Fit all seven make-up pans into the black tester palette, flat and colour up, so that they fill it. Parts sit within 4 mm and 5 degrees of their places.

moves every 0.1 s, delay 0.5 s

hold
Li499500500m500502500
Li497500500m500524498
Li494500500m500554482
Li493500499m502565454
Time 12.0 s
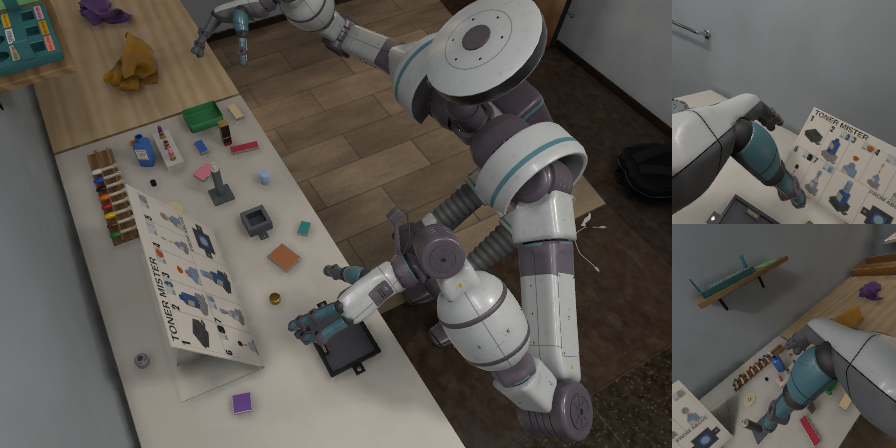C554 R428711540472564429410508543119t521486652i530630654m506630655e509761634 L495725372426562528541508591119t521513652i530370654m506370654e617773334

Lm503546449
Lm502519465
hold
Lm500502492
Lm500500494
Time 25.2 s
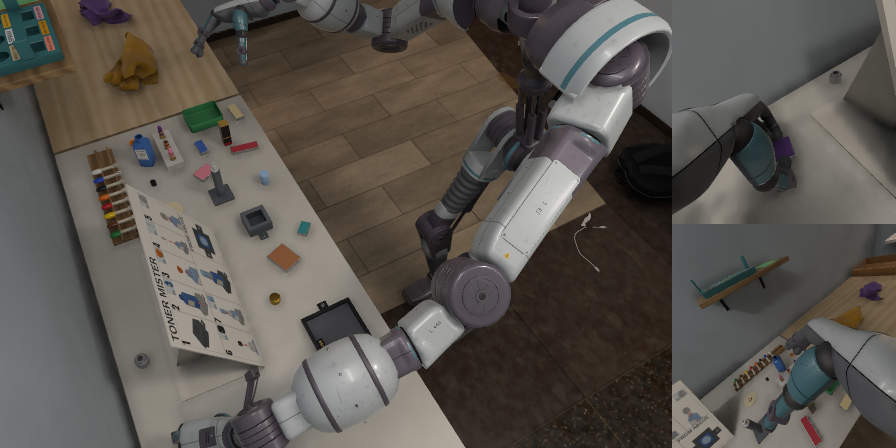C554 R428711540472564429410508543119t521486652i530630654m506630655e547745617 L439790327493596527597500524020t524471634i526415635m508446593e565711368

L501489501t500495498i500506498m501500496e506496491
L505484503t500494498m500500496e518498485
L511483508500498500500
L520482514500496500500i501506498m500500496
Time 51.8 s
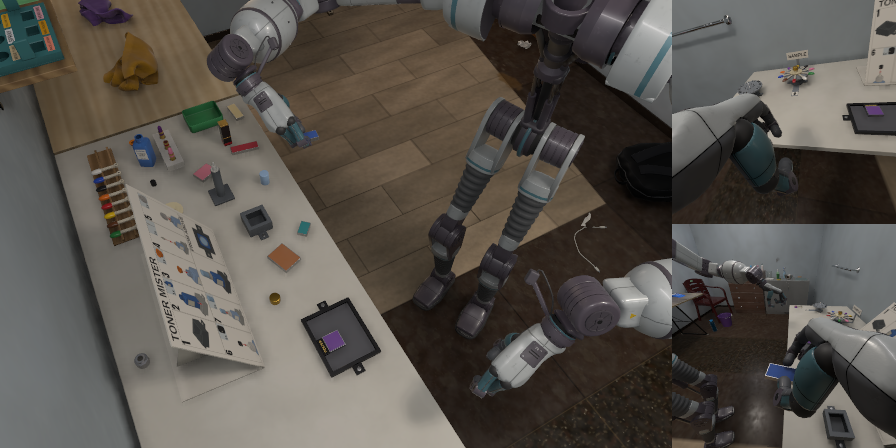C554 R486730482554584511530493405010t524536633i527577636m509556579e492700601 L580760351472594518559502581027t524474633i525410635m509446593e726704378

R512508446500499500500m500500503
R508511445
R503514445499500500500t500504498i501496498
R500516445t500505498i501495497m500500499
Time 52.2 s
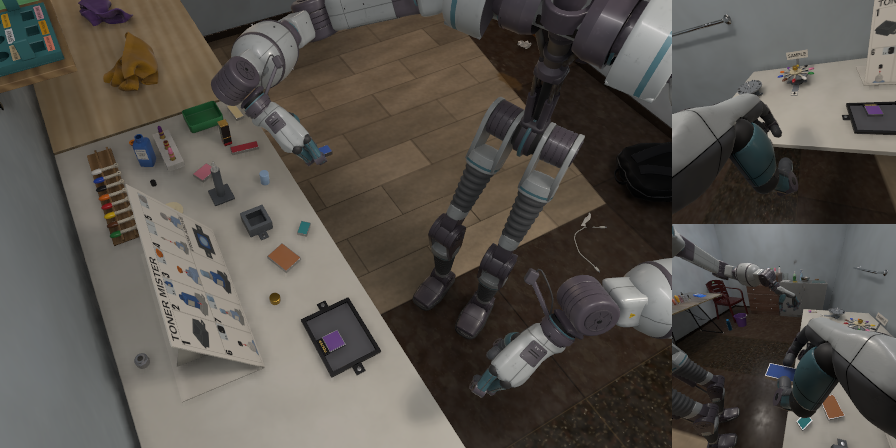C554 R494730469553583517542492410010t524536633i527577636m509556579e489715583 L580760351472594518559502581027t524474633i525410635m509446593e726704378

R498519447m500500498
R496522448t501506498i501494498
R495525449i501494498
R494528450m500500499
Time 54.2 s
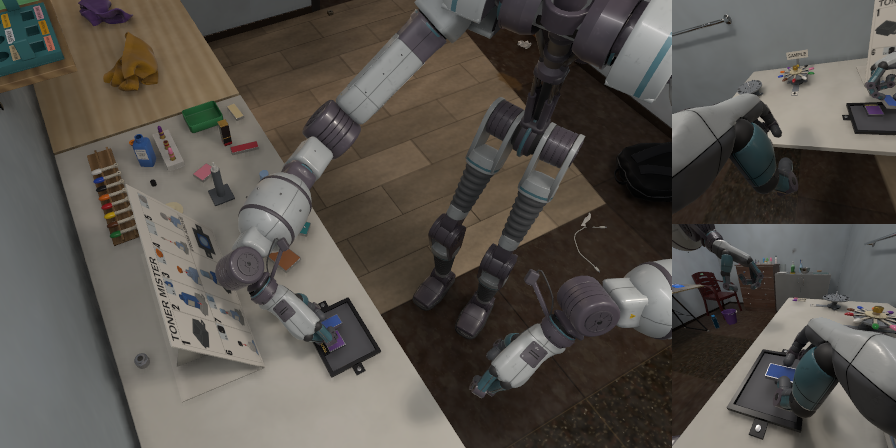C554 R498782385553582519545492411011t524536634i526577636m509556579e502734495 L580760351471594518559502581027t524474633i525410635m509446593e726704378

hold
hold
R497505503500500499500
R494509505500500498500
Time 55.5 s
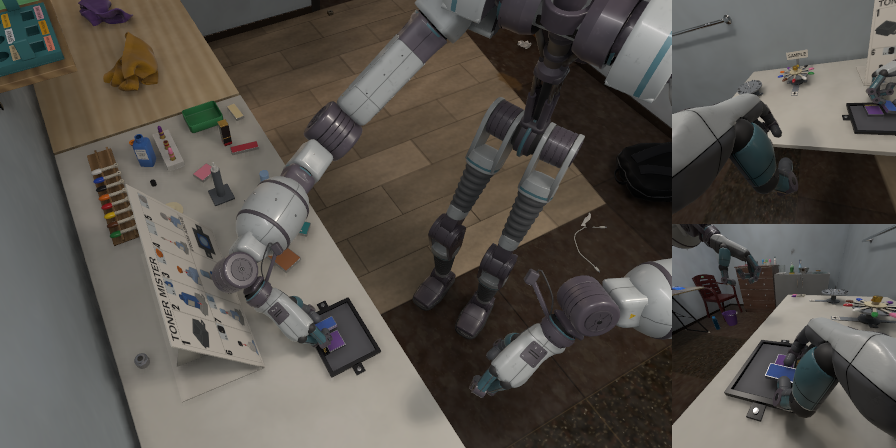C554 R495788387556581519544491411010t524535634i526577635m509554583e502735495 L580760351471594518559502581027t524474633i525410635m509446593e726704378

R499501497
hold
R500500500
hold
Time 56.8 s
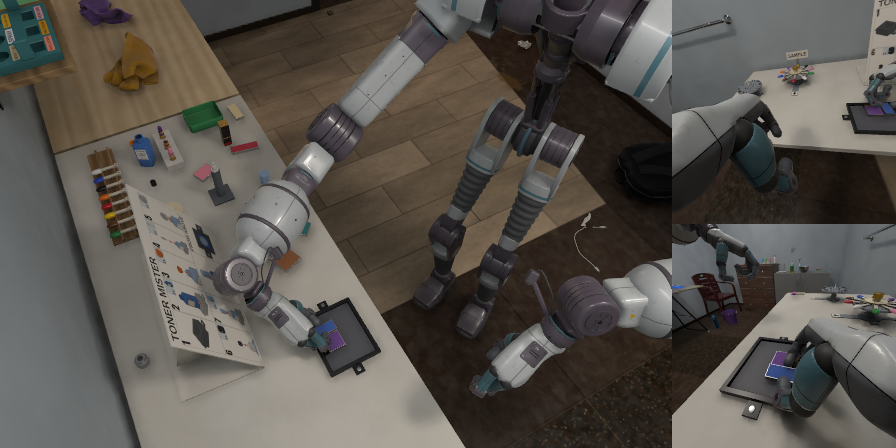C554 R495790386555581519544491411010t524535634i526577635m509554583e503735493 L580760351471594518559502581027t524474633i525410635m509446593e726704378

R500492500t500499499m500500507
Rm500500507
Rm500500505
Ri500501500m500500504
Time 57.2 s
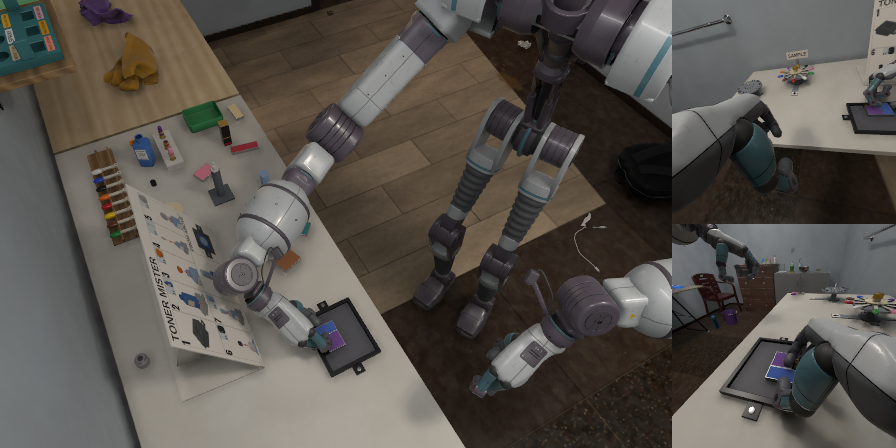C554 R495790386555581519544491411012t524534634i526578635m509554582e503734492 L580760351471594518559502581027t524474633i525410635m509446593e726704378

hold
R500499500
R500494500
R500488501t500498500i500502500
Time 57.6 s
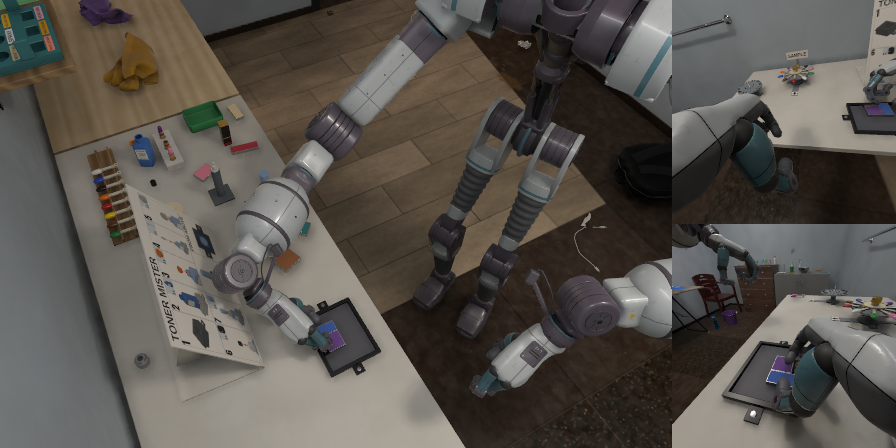C554 R495787386555581519544491411016t524532633i526583635m509554589e503734493 L580760351471594518559502581027t524474633i525410635m509446593e726704378

R497482505500501500500t500495500i499505500
R495479509500503500500t500492500i499508500e491499518
R491474514500508499500e489502531
R489471519500513499500
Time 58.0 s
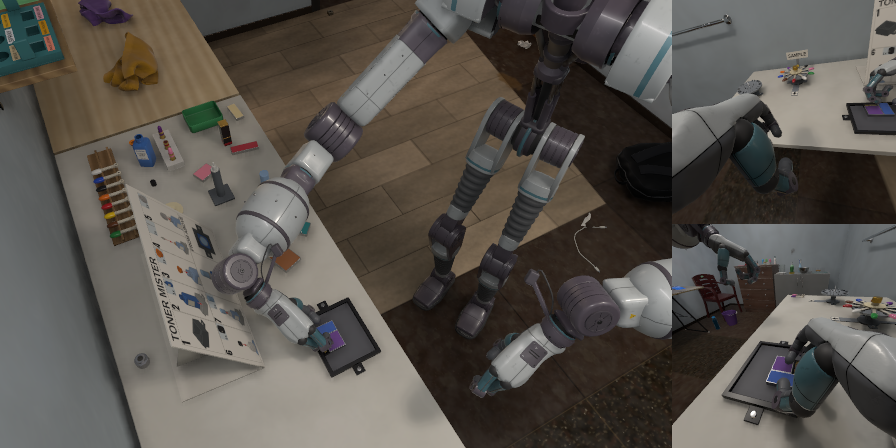C554 R495787386555581519544491411016t524532633i526584635m509554593e503734493 L580760351471594518559502581027t524474633i525410635m509446593e726704378

R487468523500517499500
R486466526500519498500
R484467528501520498500
R482470530501520498500
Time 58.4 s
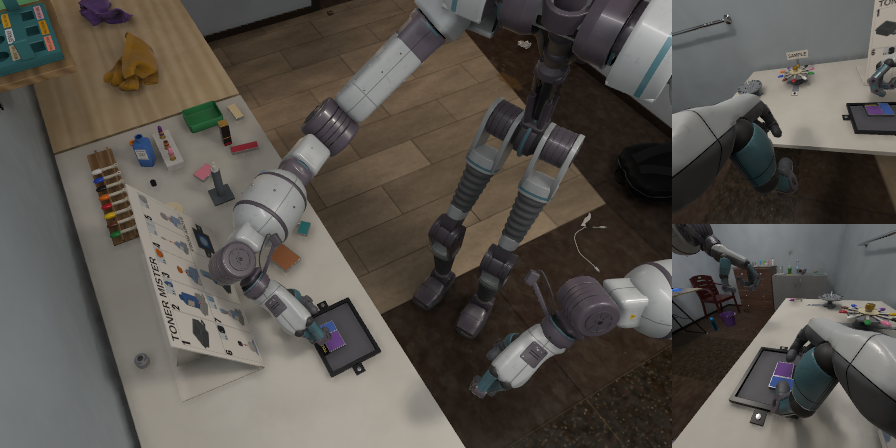C554 R494779388555581518542491410026t524526633i525590635m509554593e500734497 L580760351471594519559502581027t524474633i525410635m509446593e726704378

R481472531500519499500
R481475533500519498500
R481478535500519498500
R480480536500519498500
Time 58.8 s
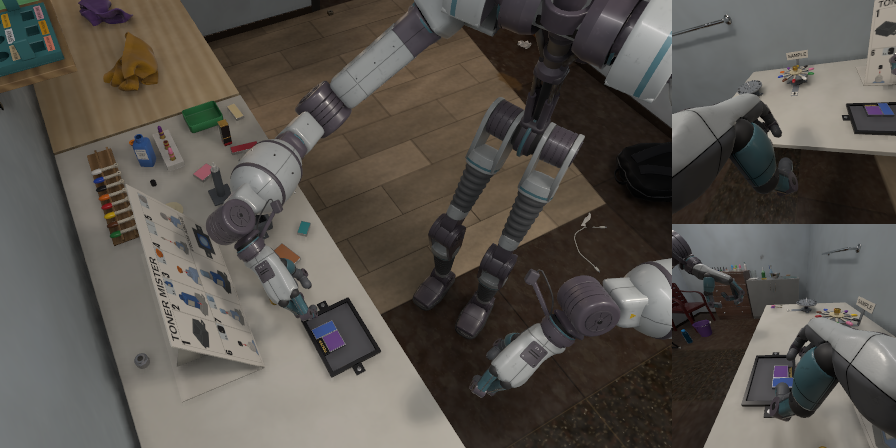C554 R490768395558581506522492403029t524524633i525592635m509554593e496736516 L580760351471594519559502581027t524474633i525410635m509446593e726704378

R480482536500519499500
R479485537501519499500
R479489538501519499500e503485553
R478491539501519498500
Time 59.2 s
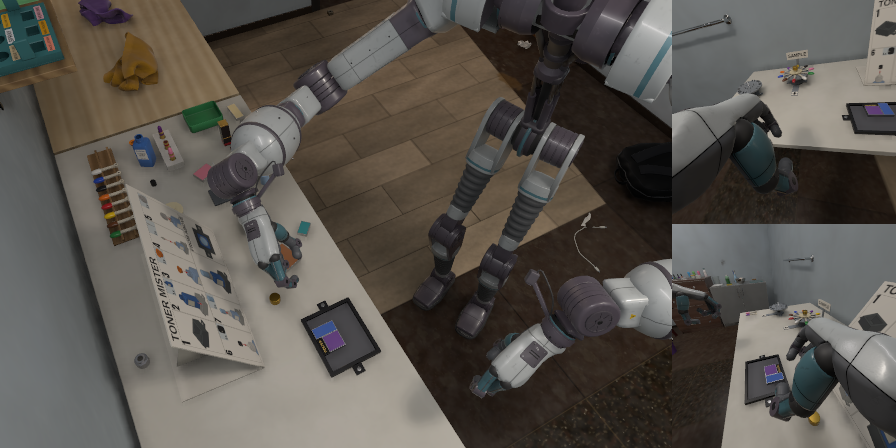C554 R481755408558581489491493401029t524524633i525592635m509554593e493736538 L580760351471594519559502581027t524474633i525410635m509446593e726704378

R478494540500519498500
R478495539500518499500
R479497539500518499500
R479498539501519499500
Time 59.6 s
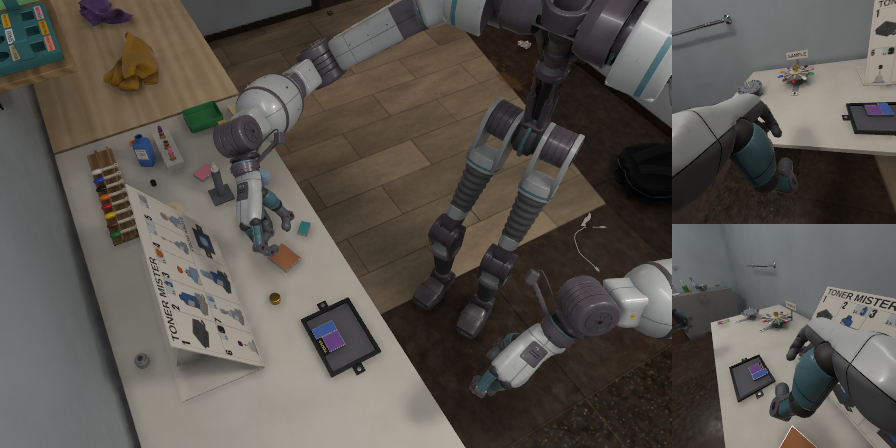C554 R472747422553581474464494407029t524524633i525592635m509554593e494733560 L580760351471594519559502581027t524474633i525410635m509446593e726704378

R479500540501519499500
R478501539501519499500
R478502539500519499500
R478502539500519499500
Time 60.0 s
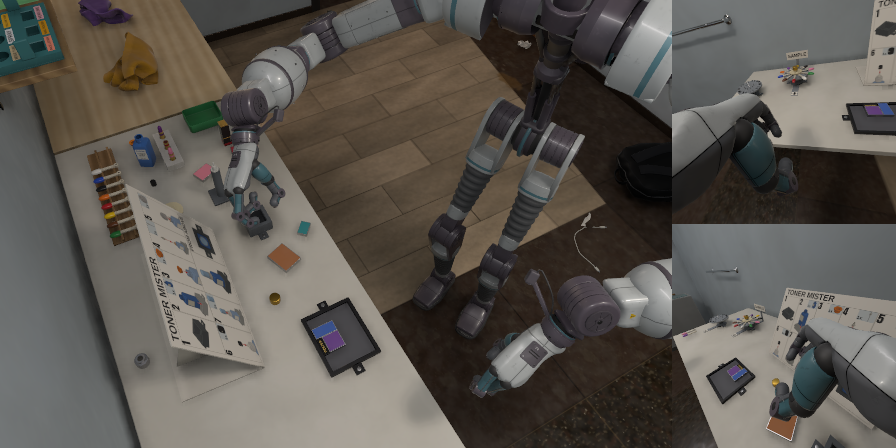C554 R463745438545580461440494420029t524524633i525592635m509554593e496726581 L580760351471594519559502581027t524474633i525410635m509446593e726704378

R479502540501519499500
R479502539501519499500
R479503539501520499500
R479504538501520499500
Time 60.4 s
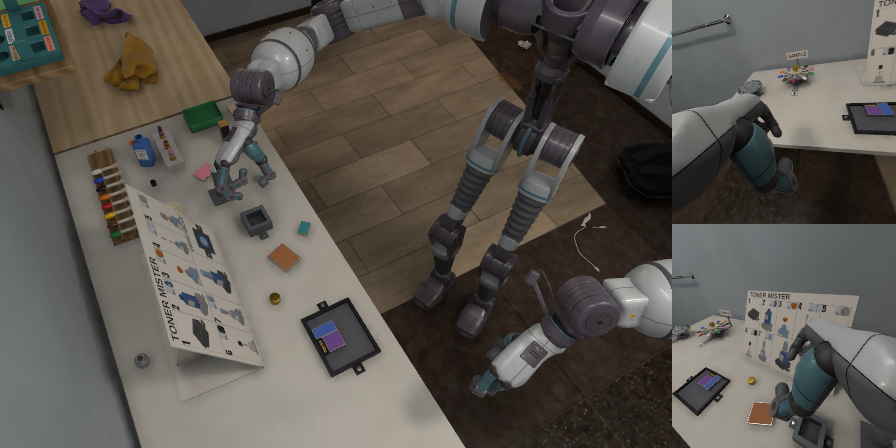C554 R453744453534580450421496439029t524524633i525592635m509554593e503722597 L580760351471594519559502581027t524474633i525410635m509446593e726704378

R479504538501519499500
R479504538501519499500
R479506538501520499500
R480507537500520499500
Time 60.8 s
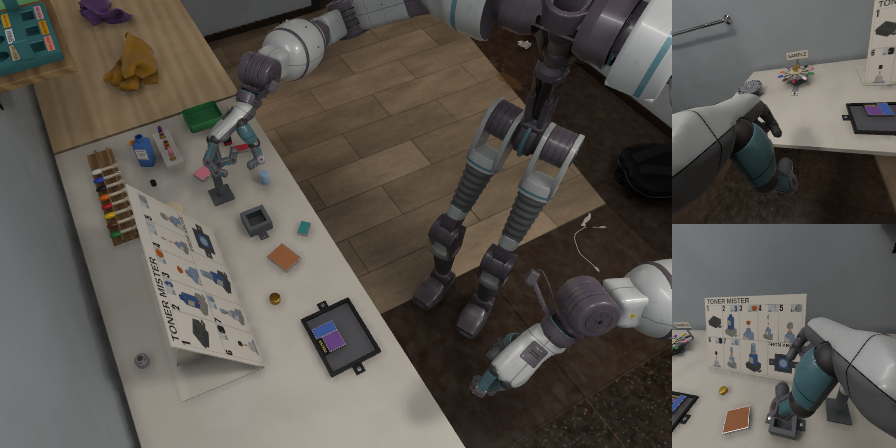C554 R443744468520579443407496463029t524524633i525592635m509554593e514725606 L580760351471594519559502581027t524474633i525410635m509446593e726704378

R480510536500519499500
R480512535501519499500e518518492
R480516534501520499500e517518489
R482520532500520499500e518520486
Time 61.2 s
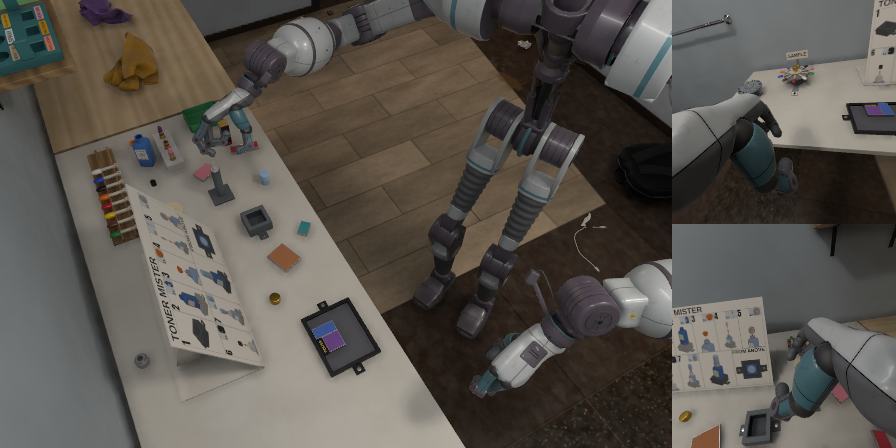C554 R434745483505579439401497489029t524524633i525592635m509554593e525732609 L580760351471594519559502581027t524474633i525410635m509446593e726704378

R484527528500520499500
R487534523500520499500
R491539515500520499500
R494542508500519499500e519529466
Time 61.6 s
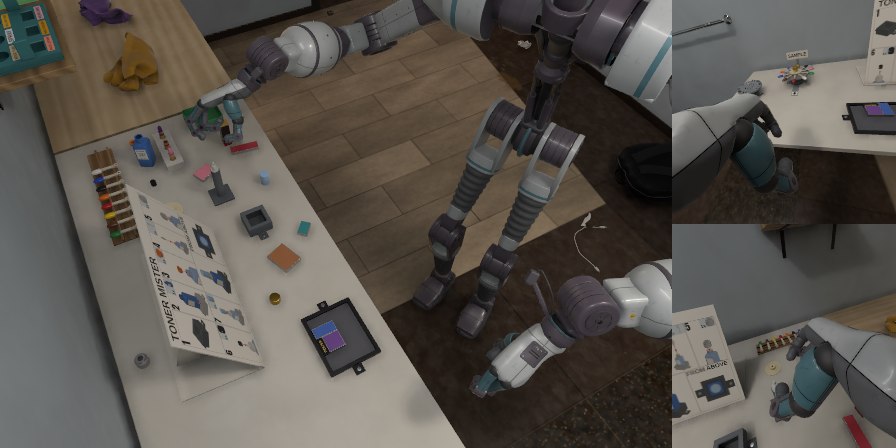C554 R424748498489579440401498517029t524524633i525592635m509554593e534740607 L580760351471594519559502581027t524474633i525410635m509446593e726704378

R498541502501514499500
R499535500501510499500
R501526499
R500517499
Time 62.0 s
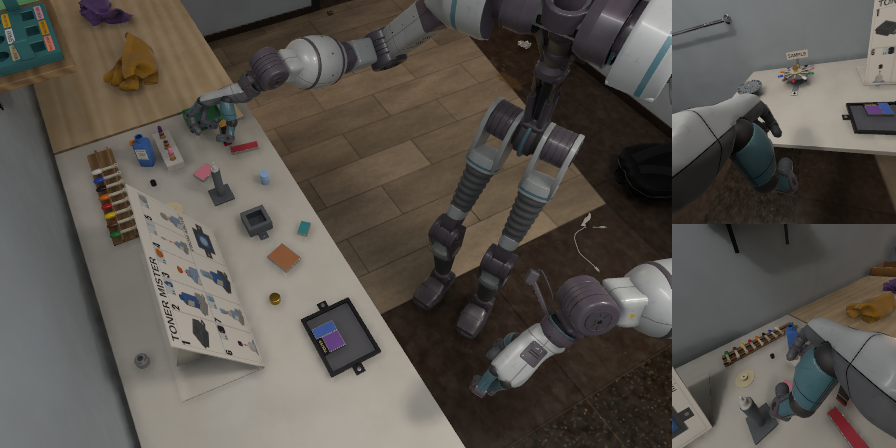C554 R417758510473579445410499543029t524524633i525592635m509554593e542749600 L580760351471594518559502581027t524474633i525410635m509446593e726704378

R501509499
hold
hold
hold
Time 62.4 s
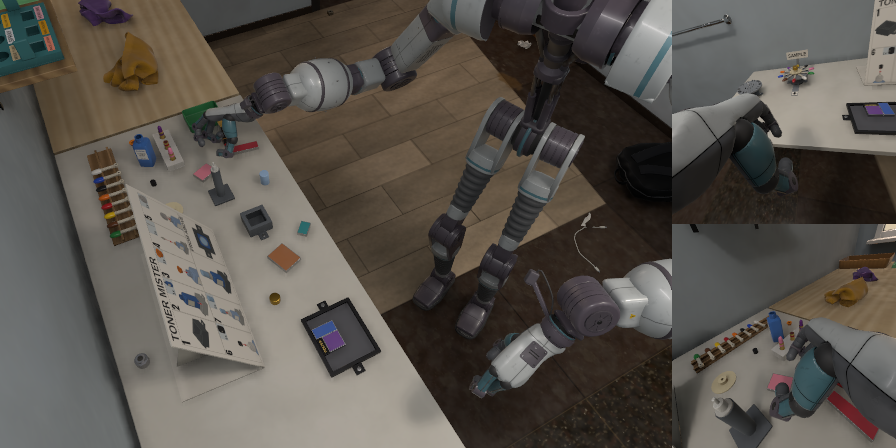C554 R416773512464579451419500559029t524524633i525592635m509554593e549758589 L580760351471594518559502581027t524474633i525410635m509446593e726704378

hold
R493506497
R487513493e491501492
R483520491500501500500e489503488
R484524491e491504486
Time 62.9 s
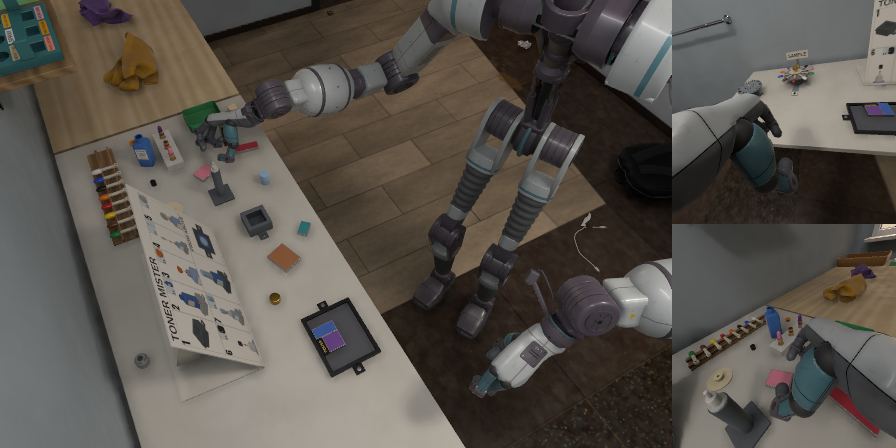C554 R416776512464579451419500559029t524524633i525592635m509554593e551760587 L580760351471594518559502581027t524474633i525410635m509446593e726704378

R488524493
R492520495499500500500
R496515498
R499511500t500501500i500499500
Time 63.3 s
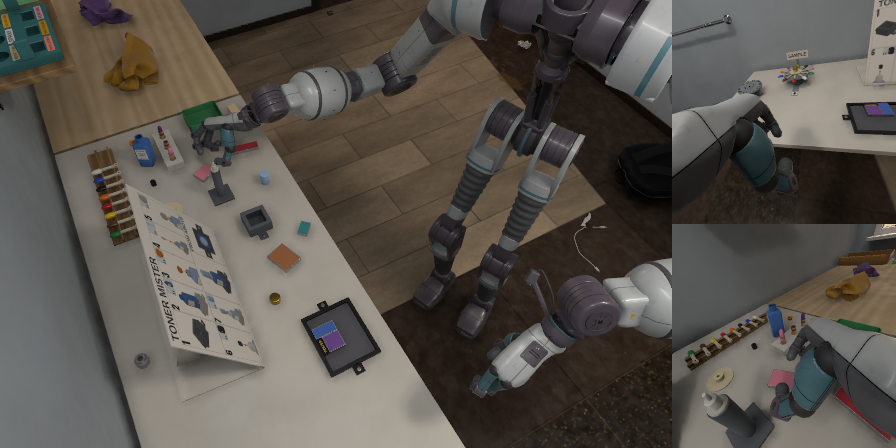C554 R413780510464579451419500559029t524524633i525592635m509554593e549760585 L580760351471594518559502581027t524474633i525410635m509446593e726704378

R499506500t500505500i501495500
Rt500508500i501492500
R500501500t500504500i501495500
Rt500502500i501495500
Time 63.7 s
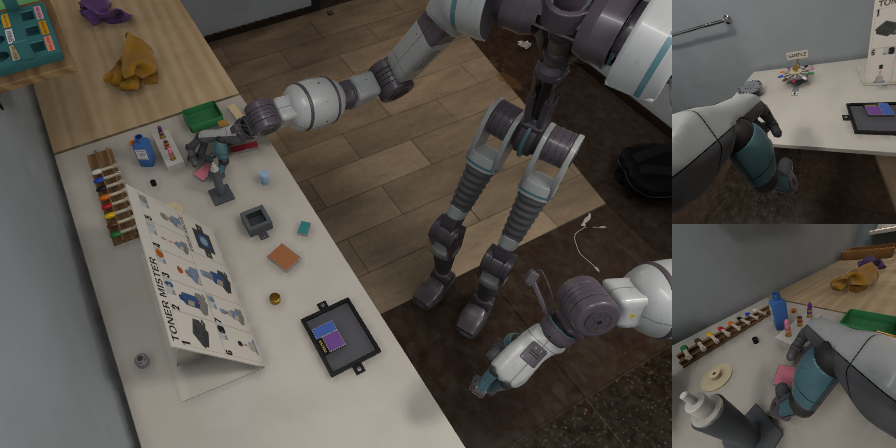C554 R408789508464579451420500560029t524524633i525592635m509554593e547761581 L580760351471594518559502581027t524474633i525410635m509446593e726704378

Rt500498500i500499499
Rt500500499i500497499m500500498
Rt500503499i500496498m500499496
Rt500501499i500498499
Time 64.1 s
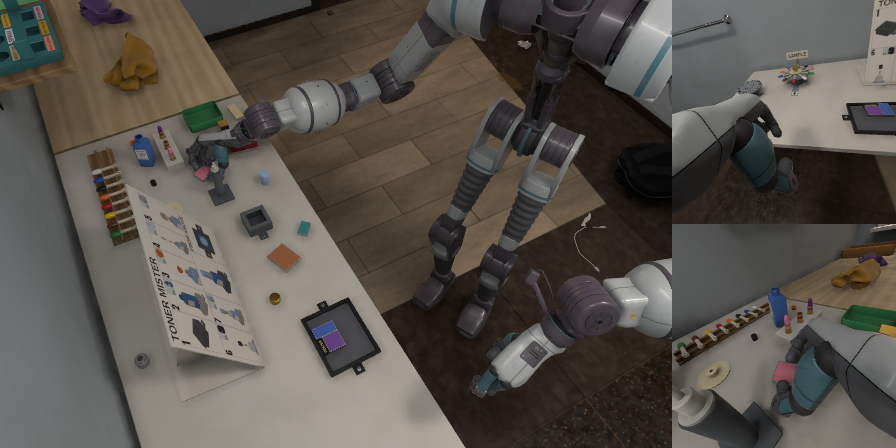C554 R407791508463579451420500560020t524530633i525586635m509554593e547762580 L580760351471594518559502581027t524474633i525410635m509446593e726704378

R500500499t500503499i501495499m500500496
R500495500t500504499m500500496
R500488500t500503499m500500496
R501481501t500501499i500497499m500500496e495496505
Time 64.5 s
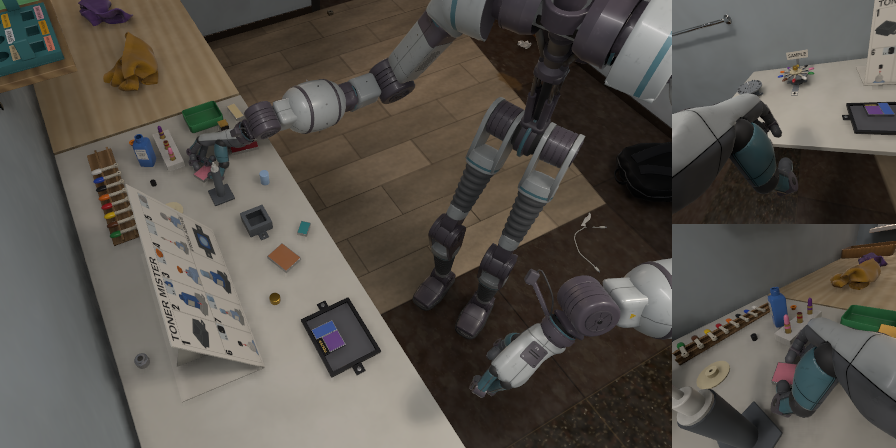C554 R408791508463579451420500560021t524529633i526585635m509554591e547762580 L580760351471594519559502581027t524474633i525410635m509446593e726704378

R504476501500501500500m500501497e496496506
R511468501500502500500m500501499e500497506
R521463500500503500500e506500505
R533465497500503500500i501496499
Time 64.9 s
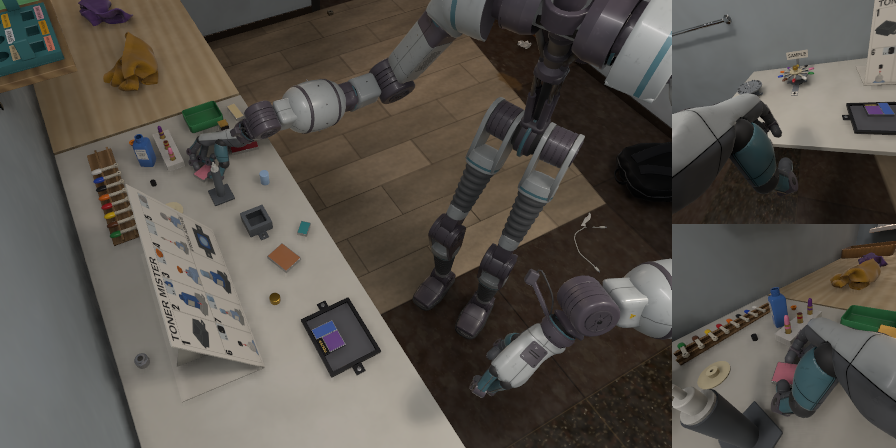C554 R408790508463579451420500560020t525530633i526585635m509554586e547762580 L580760351471594519559502581027t524474633i525410635m509446593e726704378

R544471492500503499500t500502499
R549477486500503499500t500503499i501495498m500500499e525509495
R551483482500504499500m500501497e526510492
R551489478500504499500t500504499i501494498e527511488
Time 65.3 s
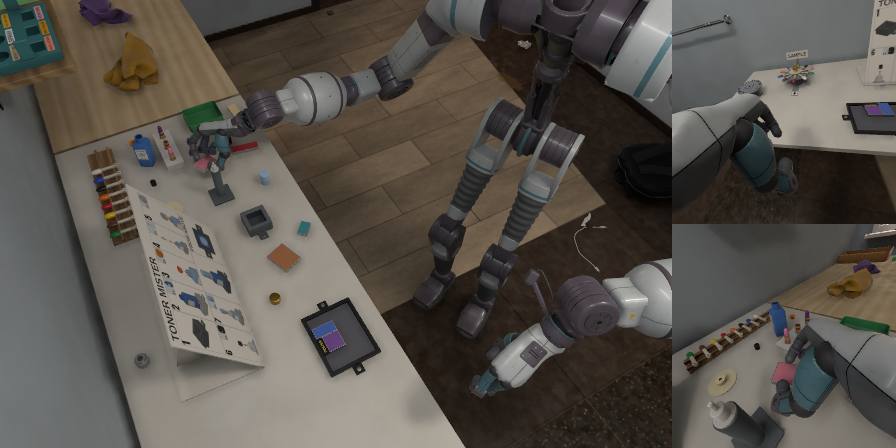C554 R411779508462579451421500562020t525529633i525585635m509554583e546761582 L580760351471594518559502581027t524474633i525410635m509446593e726704378

R550492475500504499500m500501497e527512484
R549495472500503499500e526511481
R549496470500503499500e526511479
R549497469500503499500i500494498e525511476
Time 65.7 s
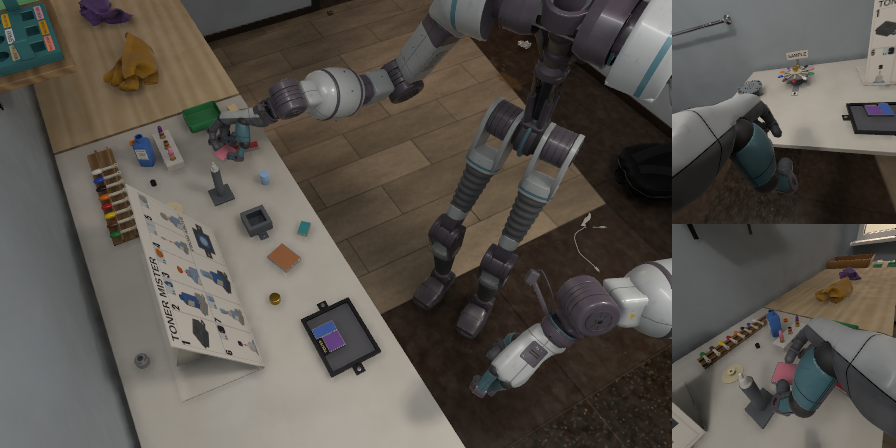C554 R426768505461579453424501565020t525530633i526585636m509555583e554763582 L580760351471594518559502581027t524474633i525410635m509446593e726704378

R548498467500504499500e522510477
R547499465500504499500e507505488
R545498464500503500500e500503490
R544500463500503499500e497503488
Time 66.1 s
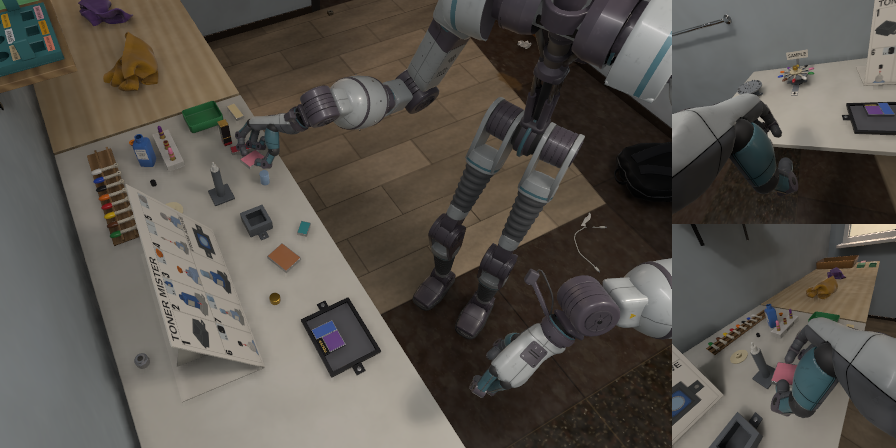C554 R449764495458579455428501569021t525530634i526585635m509556579e566768576 L580760351471594519559502581027t524474633i525410635m509446593e726704378

R543500461499503499500e497505480
R541499459499503499500e502507470
R540501457500503498500e510509461
R537500454500503499500e512508454
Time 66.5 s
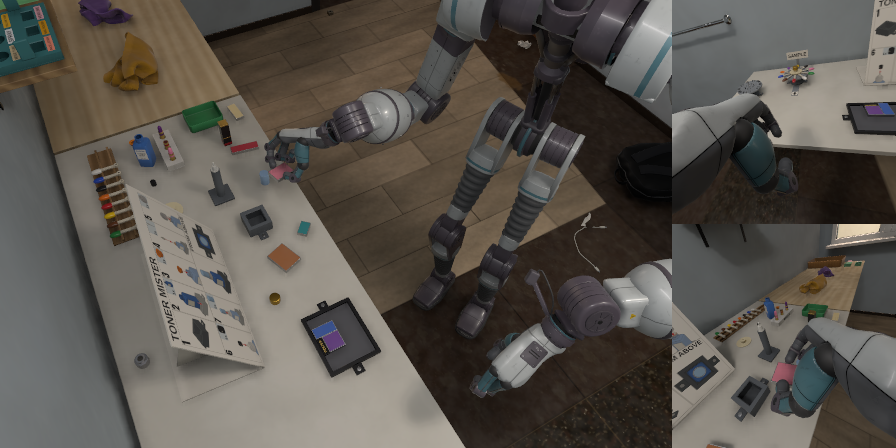C554 R469763482455579458432501573021t525529634i525585635m509556579e574771568 L580760351471594518559502581027t524474633i525410635m509446593e726704378

R533500452500503499500e512506451
R528502449500503499500e510505449
R523500447499503499500t499503498i501495498e508502446
R518503445500503499500t499501499i501497499m500500501e506500446
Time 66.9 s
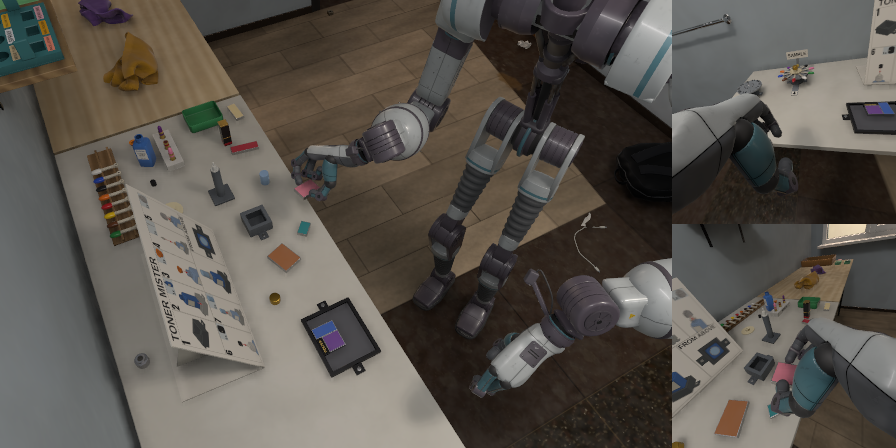C554 R484763470453579460435501576021t525529634i525585635m509556579e574773561 L580760351472594519559502581027t524474633i525410635m509446593e726704378

R514504444500503499500m500499503e500497447
R509504443499503499500e482495452
R504505443499503499500t499502499i500496499m500499502e471492455
R500508443500503499500i500496498e467490456
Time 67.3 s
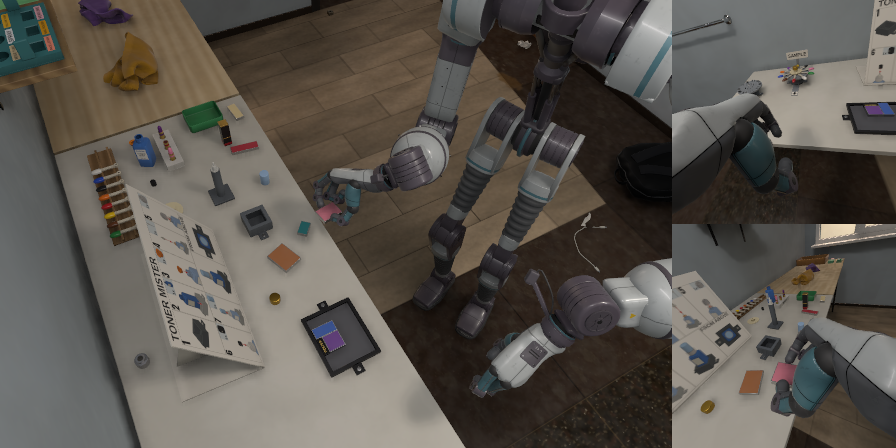C554 R498763451452579462439501580021t525529634i525585635m509556579e579776541 L580760351471594518559502581027t524474633i525410635m509446593e726704378

R498508443499503499500t500503498i500495498m500500499e474487454
R497510444499503499500t500504498i501494498m500501498e482485454
R497511444499502499500e486483454
R497513445500502499500m500501498e485481455
